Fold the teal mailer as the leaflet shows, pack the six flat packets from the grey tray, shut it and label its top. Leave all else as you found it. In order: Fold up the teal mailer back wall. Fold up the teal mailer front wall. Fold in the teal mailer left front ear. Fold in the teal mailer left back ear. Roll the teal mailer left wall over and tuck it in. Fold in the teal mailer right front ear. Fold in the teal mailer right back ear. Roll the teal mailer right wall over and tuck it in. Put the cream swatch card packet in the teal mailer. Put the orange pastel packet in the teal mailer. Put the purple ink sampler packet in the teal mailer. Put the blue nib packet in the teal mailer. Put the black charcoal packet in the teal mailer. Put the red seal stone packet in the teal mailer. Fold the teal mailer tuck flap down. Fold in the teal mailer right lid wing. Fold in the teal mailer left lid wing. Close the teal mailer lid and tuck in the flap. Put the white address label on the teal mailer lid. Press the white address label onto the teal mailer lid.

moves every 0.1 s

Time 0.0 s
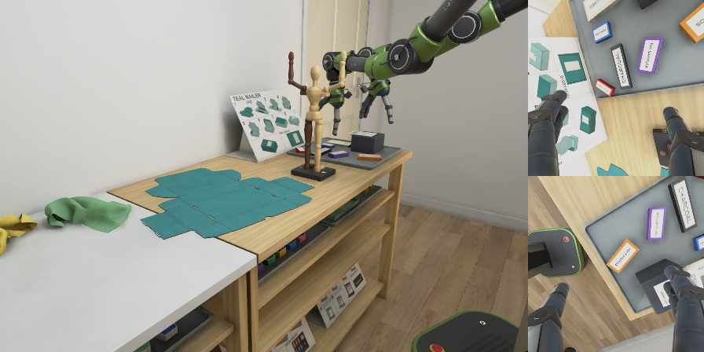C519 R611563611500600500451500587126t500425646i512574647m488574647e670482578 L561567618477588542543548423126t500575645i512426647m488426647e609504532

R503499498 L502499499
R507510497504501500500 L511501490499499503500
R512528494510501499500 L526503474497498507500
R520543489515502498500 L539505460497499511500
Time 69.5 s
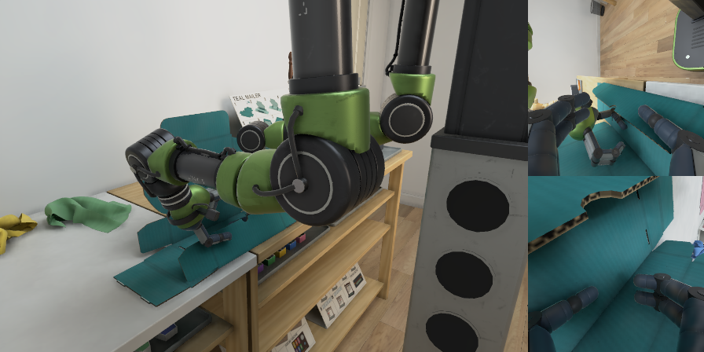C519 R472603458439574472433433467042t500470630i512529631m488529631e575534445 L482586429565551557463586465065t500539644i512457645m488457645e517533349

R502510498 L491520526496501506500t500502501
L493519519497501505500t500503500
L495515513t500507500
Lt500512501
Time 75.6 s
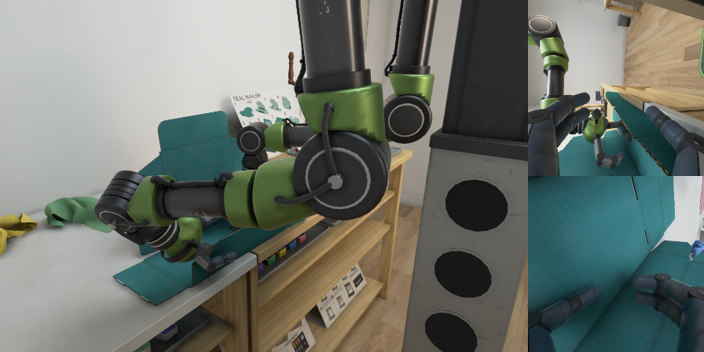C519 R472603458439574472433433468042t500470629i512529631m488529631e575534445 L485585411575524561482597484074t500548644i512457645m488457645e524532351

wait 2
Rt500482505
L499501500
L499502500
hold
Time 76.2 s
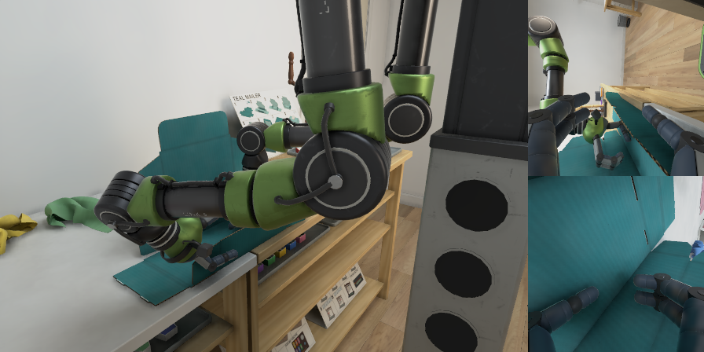C519 R472603458439574472433433468042t500470629i512529631m488529631e575534445 L485586411575524561481597484071t500545644i512457645m488457645e524532351

hold
hold
L491506485503497497500
L482512470506494493500
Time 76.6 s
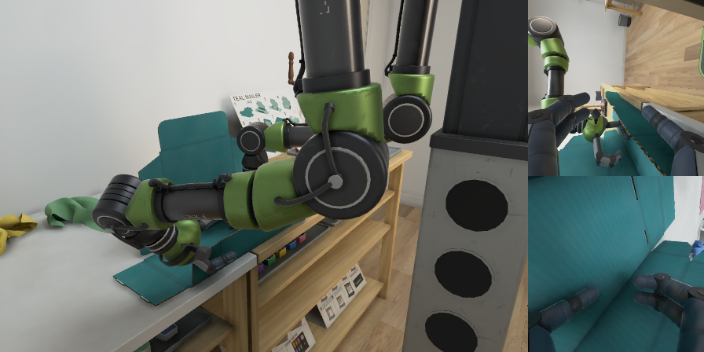C519 R472603458439574472433433468042t500470629i512529631m488529631e575534445 L484587409575522563483597485071t500545644i512457645m488457645e524532352

L472518466508493491500
Rt500481505 L466520473507494492500
L462514489505495495500
L462506503502495498500
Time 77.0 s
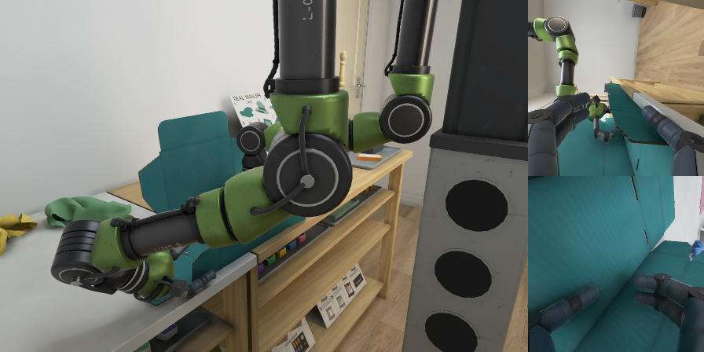C519 R472603458439574472433433468042t500470629i512529631m488529631e575534445 L472592401571510570493599493071t500545644i512457645m488457645e514533357

L466500517500495500500
L472499526499495500500
L480501533499495501500
L488503538499495502500
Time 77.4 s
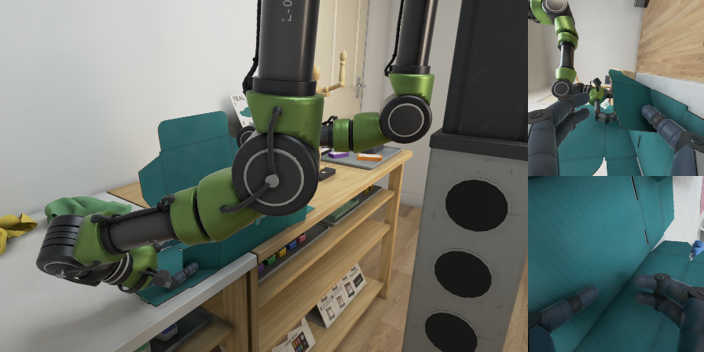C519 R472603458439574472433433468042t500470629i512529631m488529631e575534445 L463592410567511573493599492070t500544644i512457645m488457645e505534358

L498504540498496502500
L508505540498498502500
Rt500481505 L518505536
L526505532499501501500t500501501
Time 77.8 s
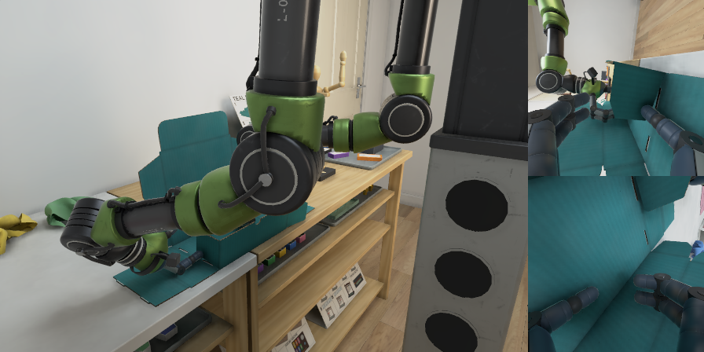C519 R472603458439574472433433468042t500470629i512529631m488529631e575534445 L465593423565516574490599488069t500543644i512457645m488457645e505534358

L531505524500502500500
L534504517500503500500
L534503510500503500500
L532503505500503499500t500502499
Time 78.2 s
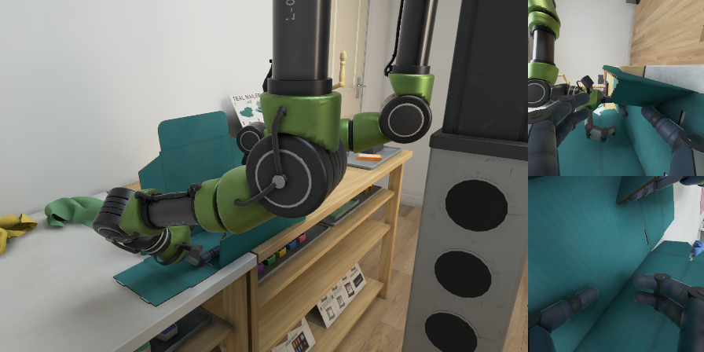C519 R472603458439574472433433468042t500470629i512529631m488529631e575534445 L476593428567519572487598486070t500543645i512457645m488457645e511534356

Rt500480505 L522502502
L513502500
hold
hold
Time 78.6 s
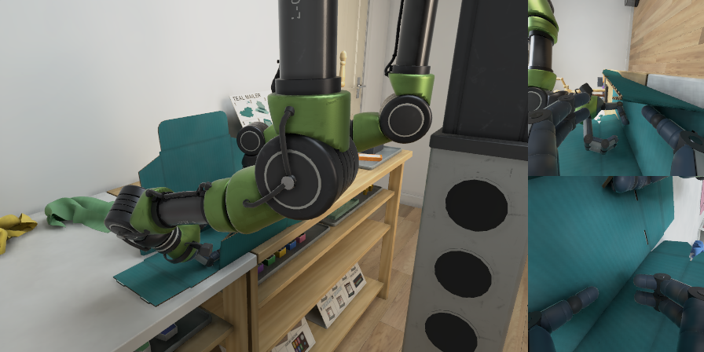C519 R472603458439574472433433468042t500470629i512529631m488529631e575534445 L479593429568519571486598486070t500544644i512457645m488457645e514533354

hold
L486502495503497496500
L469500491504493495500
L457498481505489495500
L456496471506488496500t500504499
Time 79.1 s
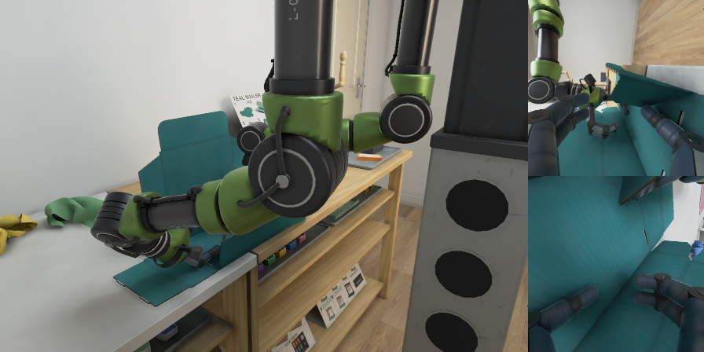C519 R472603458439574472433433468042t500470629i512529631m488529631e575534445 L472593426564515575490599488069t500543644i512457645m488457645e511534356

L458496463507488499500
L459497459509489503500
Rt500480505 L455499462511491508500
L450500470512494512500
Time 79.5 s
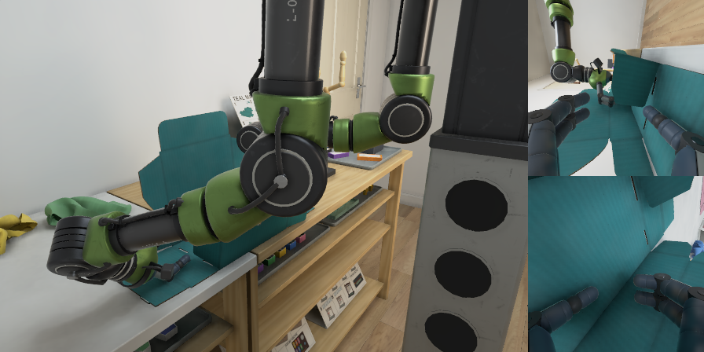C519 R472603458439574472433433468042t500470629i512529631m488529631e575534445 L459592416554509584491599495072t500546644i512457645m488457645e507534357

L446502490512495514500
L444503511511496514500t500499500
L445503527510495513500
L449503536509495511500
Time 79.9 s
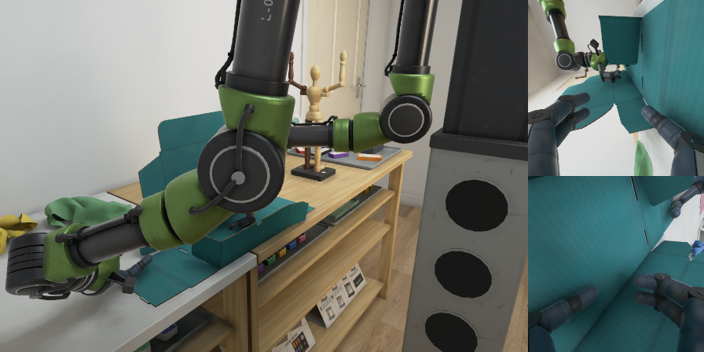C519 R472603458439574472433433468042t500470629i512529631m488529631e575534445 L438592414547505588474596509070t500544644i512457645m488457645e493532358

L463503542507497509500t500501500
L481503543505499508500
L505502527
L523502506500500504500
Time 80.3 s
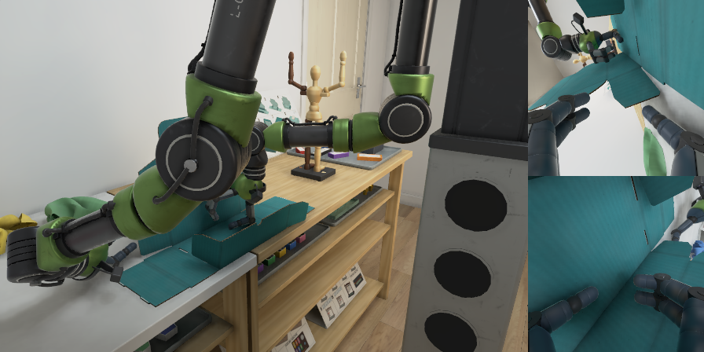C519 R472603458439574472433433468042t500470629i512529631m488529631e575534445 L429593427545503589464592515071t500544644i512457645m488457645e483530362

L534502488
L538500482
L540499485
L542499493t500499501
